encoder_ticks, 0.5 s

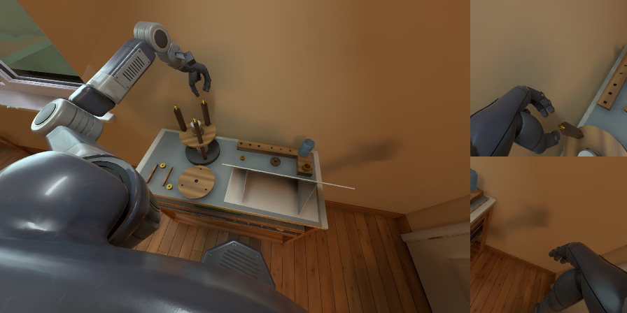R joints 86 57 -37 82 61 -95 -30, 392 -572 301, 0 0 -100, 100 0 0, 96, tips 15 -12 123, 21 106 124, 4 106 125, -13 107 122, -28 104 102. L joints 64 86 -70 74 85 -71 -6, 581 382 356, 0 -2 -100, -97 24 0, 31, tips 15 -24 124, 24 -70 125, 6 -70 125, -10 -40 66, -21 -39 59. Torso joints 654. Base. Head 23 55. Camera 100 28 724, 53 23 -82, 39 -92 0
3025,2699,1627,2986,2740,963,1710,96,15,-12,123,21,106,124,4,106,125,-13,107,122,-28,104,102,2777,3027,1254,2890,3019,1237,1983,31,15,-24,124,24,-70,125,6,-70,125,-10,-40,66,-21,-39,59,654,0,0,2048,2311,2673

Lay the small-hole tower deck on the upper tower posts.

3025,2697,1626,2999,2739,959,1718,96,15,-12,123,21,106,124,4,106,125,-13,107,122,-28,104,102,2779,3024,1255,2883,3022,1238,1973,31,15,-24,124,23,-70,125,6,-71,125,-10,-40,66,-21,-39,60,654,0,19,2091,2310,2673
